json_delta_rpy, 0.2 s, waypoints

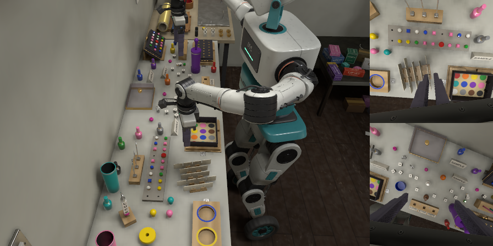R 378 -338 262, 0 1 -100, 0 -100 -1, 128. L 433 196 145, 0 0 -100, 1 -100 0, 14. Base. Camera 578 1018 1029, -12 -72 -69, -99 17 0

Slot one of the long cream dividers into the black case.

{"right": {"position": {"x": 0.4, "y": -1.5, "z": 0.0}, "rotation": {"roll": -0.3, "pitch": -0.1, "yaw": 0.0}}, "left": {"position": {"x": -12.1, "y": 7.6, "z": -42.4}, "rotation": {"roll": 0.0, "pitch": 0.0, "yaw": -0.1}}}
